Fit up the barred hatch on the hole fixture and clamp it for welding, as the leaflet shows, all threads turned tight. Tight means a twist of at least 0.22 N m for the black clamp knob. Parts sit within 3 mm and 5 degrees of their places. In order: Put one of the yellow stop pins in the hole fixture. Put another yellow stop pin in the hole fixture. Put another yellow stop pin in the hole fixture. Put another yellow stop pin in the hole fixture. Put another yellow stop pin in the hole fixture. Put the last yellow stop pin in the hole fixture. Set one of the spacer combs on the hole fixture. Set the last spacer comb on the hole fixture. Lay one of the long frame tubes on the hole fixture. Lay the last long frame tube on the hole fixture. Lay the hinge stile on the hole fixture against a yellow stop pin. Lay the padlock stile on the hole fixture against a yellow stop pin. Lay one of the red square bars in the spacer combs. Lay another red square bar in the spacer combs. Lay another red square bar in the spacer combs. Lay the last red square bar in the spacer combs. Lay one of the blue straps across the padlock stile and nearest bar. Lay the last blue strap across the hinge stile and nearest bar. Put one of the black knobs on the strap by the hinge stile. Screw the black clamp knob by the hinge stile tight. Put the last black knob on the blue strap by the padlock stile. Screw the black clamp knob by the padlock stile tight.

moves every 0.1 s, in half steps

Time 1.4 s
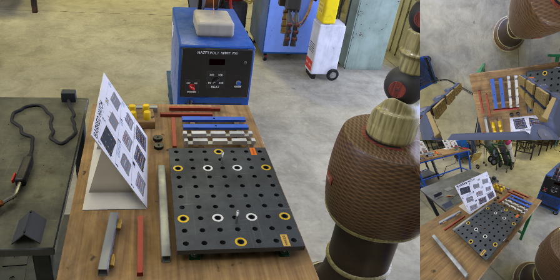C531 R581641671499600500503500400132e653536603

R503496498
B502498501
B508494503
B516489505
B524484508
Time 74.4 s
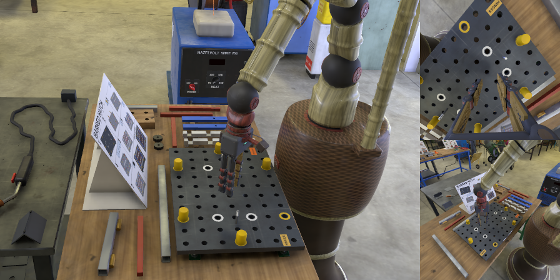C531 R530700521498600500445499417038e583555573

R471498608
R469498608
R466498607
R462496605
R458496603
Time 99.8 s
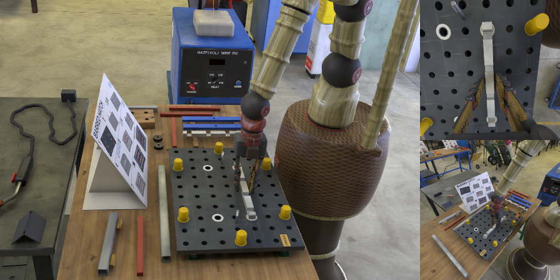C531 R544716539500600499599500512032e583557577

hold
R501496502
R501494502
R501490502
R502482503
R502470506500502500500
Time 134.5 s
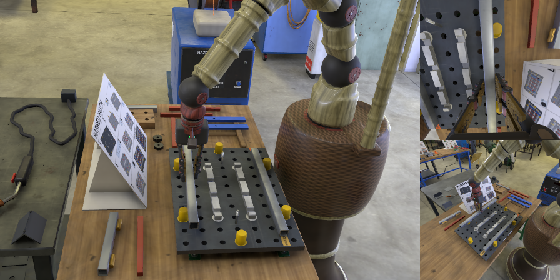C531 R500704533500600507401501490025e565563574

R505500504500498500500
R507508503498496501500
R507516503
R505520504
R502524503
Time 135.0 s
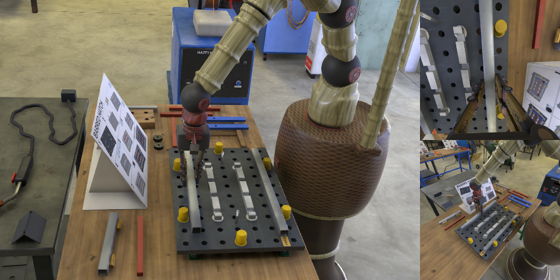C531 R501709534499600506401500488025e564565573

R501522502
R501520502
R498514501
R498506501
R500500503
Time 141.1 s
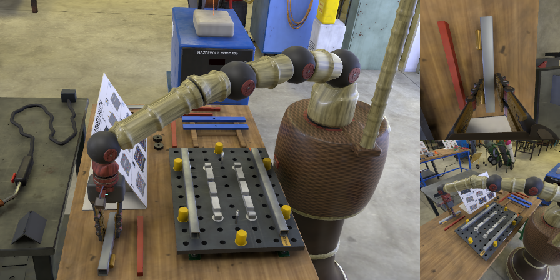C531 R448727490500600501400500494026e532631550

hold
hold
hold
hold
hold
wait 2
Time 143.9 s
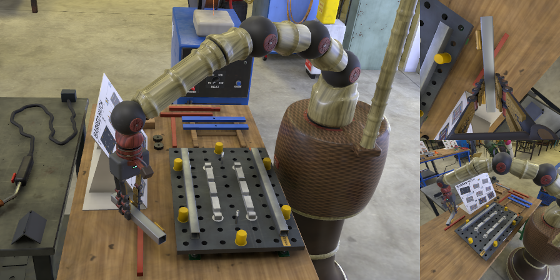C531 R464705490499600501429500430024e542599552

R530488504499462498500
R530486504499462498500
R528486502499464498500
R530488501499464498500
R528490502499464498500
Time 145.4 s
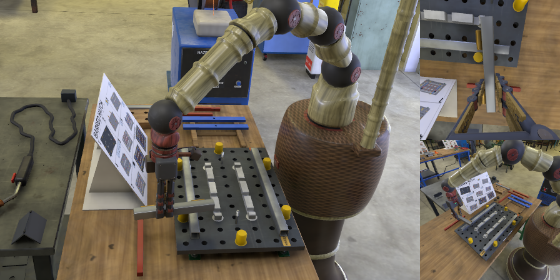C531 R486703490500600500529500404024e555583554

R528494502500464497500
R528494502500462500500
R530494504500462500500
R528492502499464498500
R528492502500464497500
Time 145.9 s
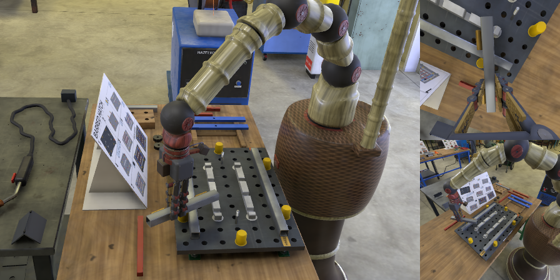C531 R493703490500600500560500420024e559579554

R528494502502464499500
R528494502502464499500
R530494504500462500500
R528492502499462498500
R530494504500464497500
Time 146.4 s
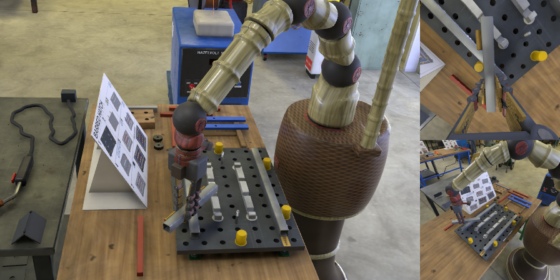C531 R501703490501600500585500447024e563576554

R528494502502464499500
R528492502500462500500
R530494501500462500500
R528492502500464500500
R530494504502464499500
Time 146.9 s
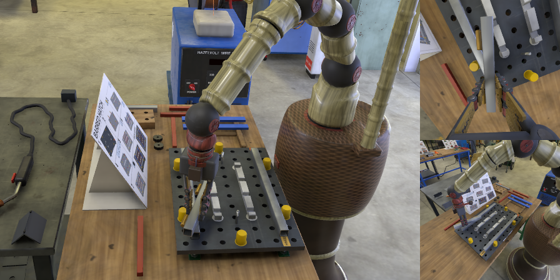C531 R508703490500600500598500480024e567573555

R528494502502464499500
R528494502500462500500
R528494502500462500500
R528492502502464499500
R528492502502464499500
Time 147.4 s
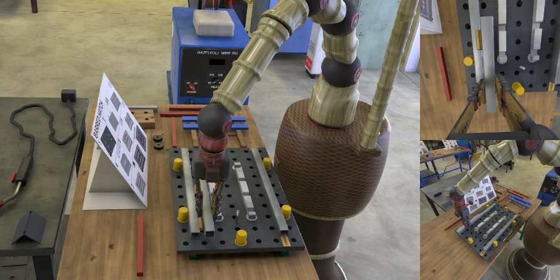C531 R515703490500600501599500515024e571571555

R528494502500464500500
R528494502500462500500
R528494502500462500500
R528494502500464500500
R528494502502464499500
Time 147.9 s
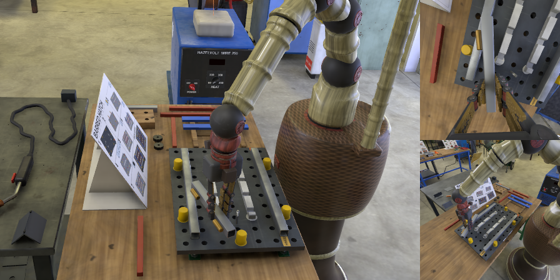C531 R523703490500600500587500549024e575568555

R528494502502464499500
R528494502500462500500
R528494502500462500500
R528492502500464500500
R530494504500464500500
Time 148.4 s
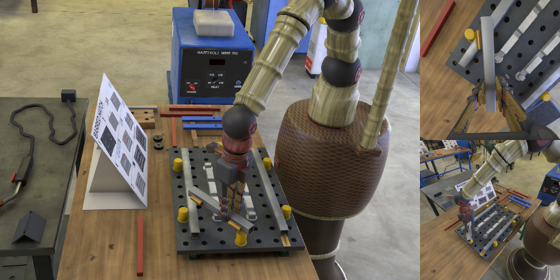C531 R530703490500600500564500577024e578566555

R528494502500462500500
R527494503500462500500
R527494503500464500500
R528496502500464500500
R530494501500464500500
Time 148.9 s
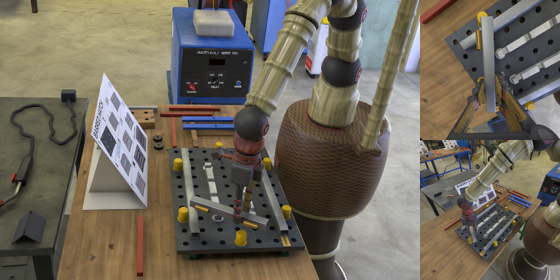C531 R537703490500600500533500594024e582564556

R528494502500464500500
R528494502500462500500
R528496502500462500500
R527496503500466500500
R524496503500468500500
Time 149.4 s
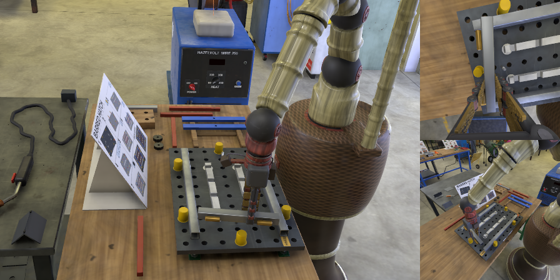C531 R544704490500600501499499600024e586563556

R518496502498474501500
R514496502498484501500
R508496501500492500500
R504498502
hold
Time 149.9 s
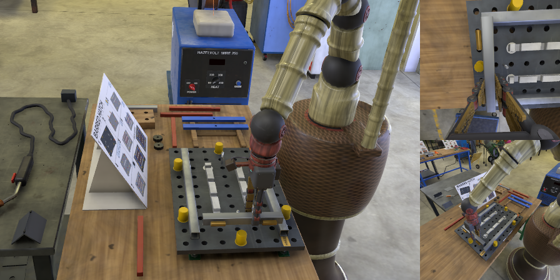C531 R547704490500600501488499599024e587563556

R501496502498500501500
hold
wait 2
R502494503
R500494503
hold
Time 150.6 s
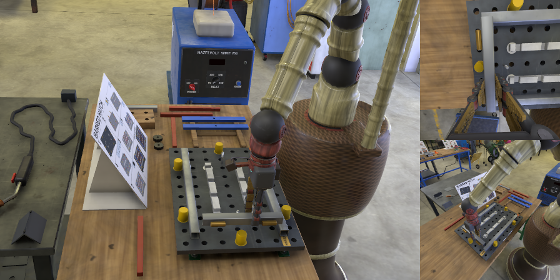C531 R547704490500600500488500599024e587563556

hold
R501494502
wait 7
R502496503
R501500504
R501508504
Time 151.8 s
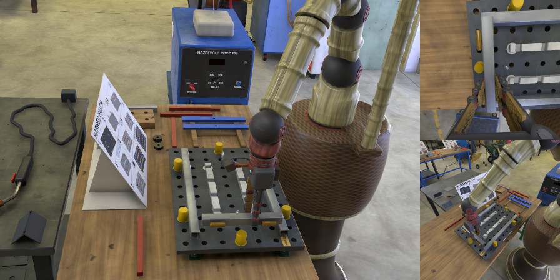C531 R546705490500600500488500599024e586563556

R500516503
R500522503498500501500
R501524502
R502522503
R504518502
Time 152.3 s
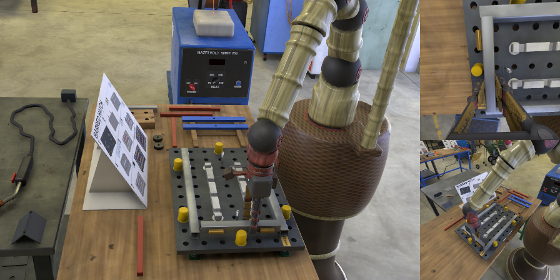C531 R546712490500600500488500599024e584567553

R502512499
R502506499
R502502499
hold
hold
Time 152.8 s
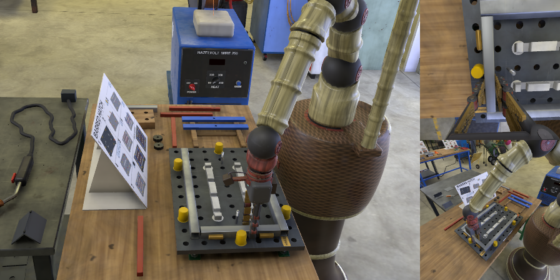C531 R546715489500600500488500599024e584569551

hold
R502498503500500500511
hold
hold
hold
hold
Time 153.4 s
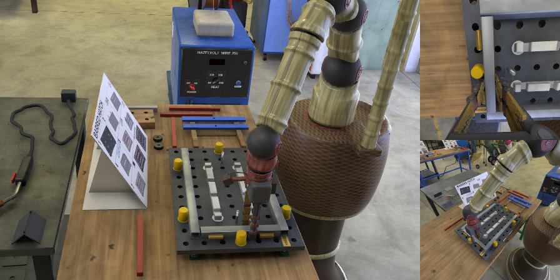C531 R546716489501600500488500599030e583569551

hold
hold
hold
R501492502
R501488502
R502474503
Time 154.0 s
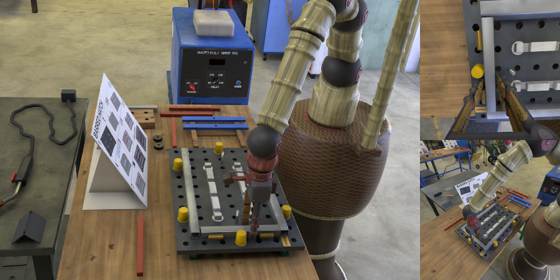C531 R546715489500600500488500599036e584568552

R502452506
R491434519500508500500
R476430542500520500500
R462440564500528500500
R454458577500534500500
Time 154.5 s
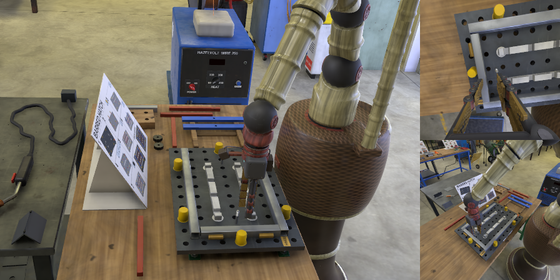C531 R541700497500600499500501600036e586559562

R452476581502538499500
R452486581502538499500
R452492581503538500500
R453494582503538500500
R453496582501538502500
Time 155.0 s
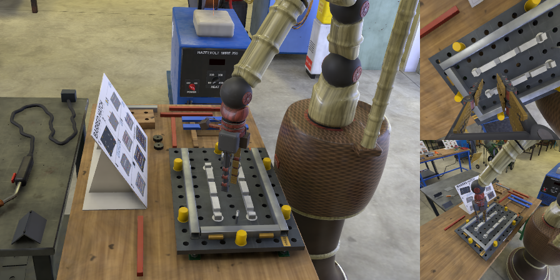C531 R527697519501600499536500593036e581555574

R453498582501538502500
R453498582503538500500
R452498581503538500500
R452498581501538502500
R452496581501538502500
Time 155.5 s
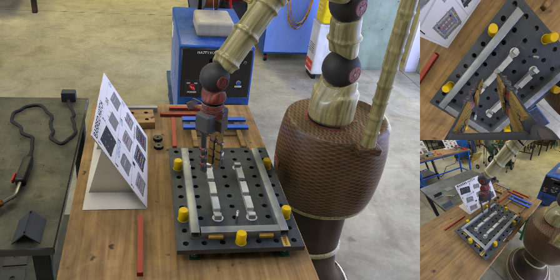C531 R513697541501600499566500575036e576554584

R450496582503540500500
R450498582503540500500
R452498581501538502500
R452496581501536502500
R452496581503538500500
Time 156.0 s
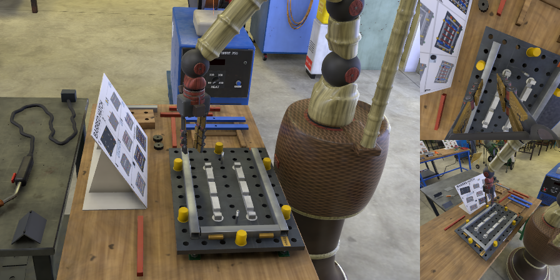C531 R499697563501600499589500546036e570555593

R452498581503538500500
R452498581501538502500
R452496581501538502500
R450496582503538500500
R452498581503538500500
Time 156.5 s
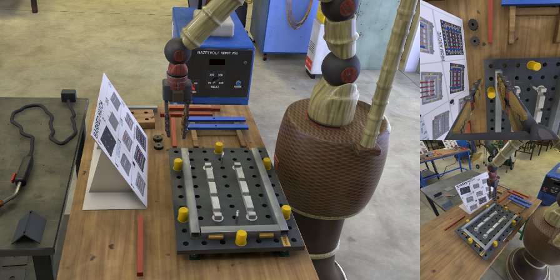C531 R485697584501600499599499511036e562558602

R452498581501538502500
R453496582501538502500
R451496583503538500500
R452496581503538500500
R451498579501538502500
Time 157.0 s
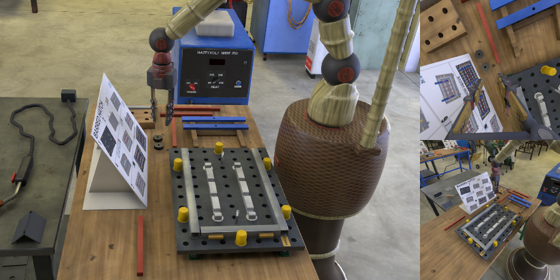C531 R471697606501600499597499475036e554562611

R452498581501538502500
R452496581503538500500
R452496581503538500500
R453498580501538502500
R452496581502538503500
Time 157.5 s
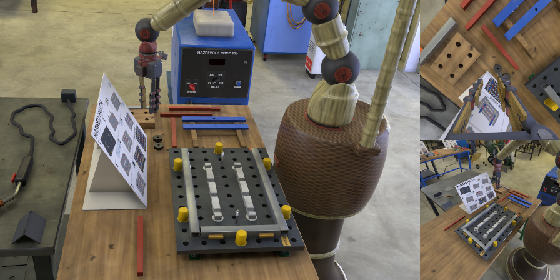C531 R457697628501600499581499442036e545570621

R453496580501538502500
R452496578501538502500
R452498578503538500500
R451498579503538500500
R452500578501538502500
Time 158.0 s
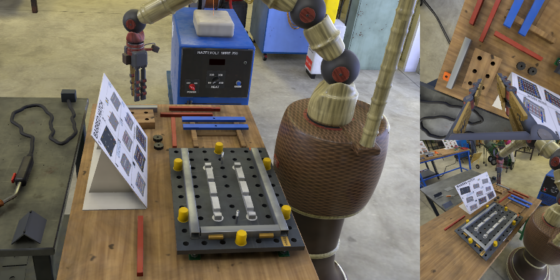C531 R443697650501600500555499417036e536581632

R452502578501538502500
R454510577502536503500
R455520576502536503500
R459534566501532502500
R464546557501528502500
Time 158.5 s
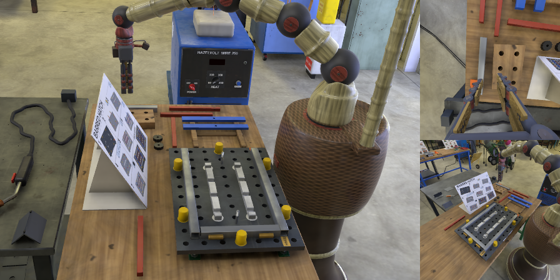C531 R429702671501600499524499403036e526599644

R476556542503522500500
R487554524501512502500
R496544505502504503500
R502522499
R505506497501500502500
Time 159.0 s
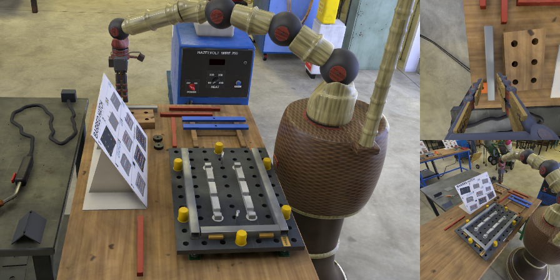C531 R425715678501600500513500401036e522613647

hold
hold
hold
hold
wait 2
R505496494
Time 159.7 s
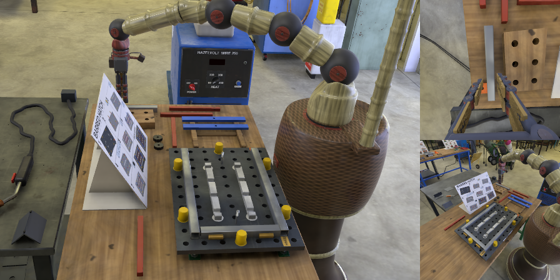C531 R425716678500600500513500401036e522613648

R504496492
hold
hold
hold
R503498498
R503504498
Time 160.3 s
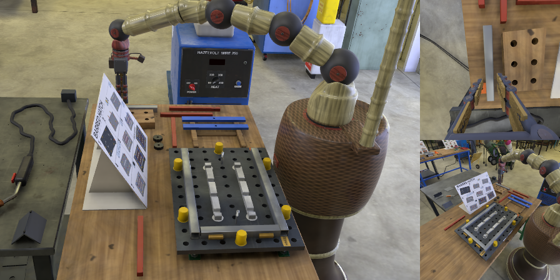C531 R425716677500600500513500401036e522613647

R502514496
R502524496
R503530498
R503528498
R503524498
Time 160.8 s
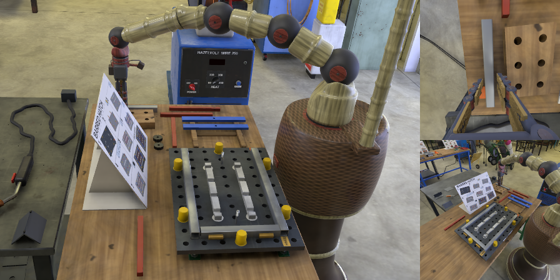C531 R425724677500600500513500401036e520618647

R505520497
R503512498
R504504499
hold
hold
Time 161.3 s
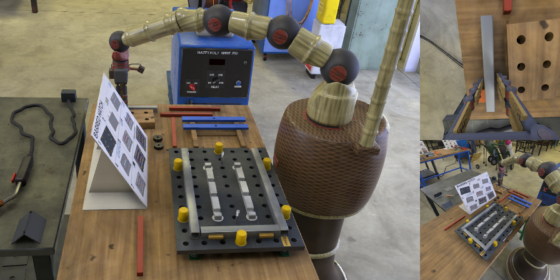C531 R425727677500600500513500401036e520620648

hold
R503496498500500500464
hold
hold
hold
hold
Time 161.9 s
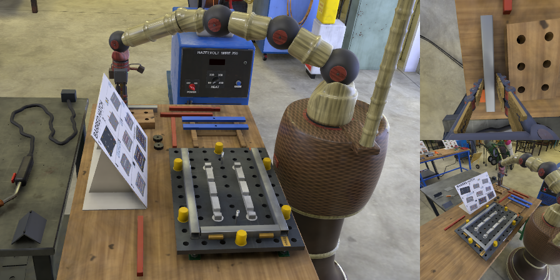C531 R425727677500600500513500401029e520620648

hold
hold
hold
hold
hold
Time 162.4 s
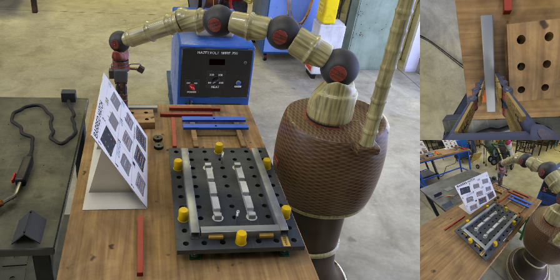C531 R425727677500600500513500401024e520620648

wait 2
R505490497
R505482497
R505458497
R508432494
R522410479
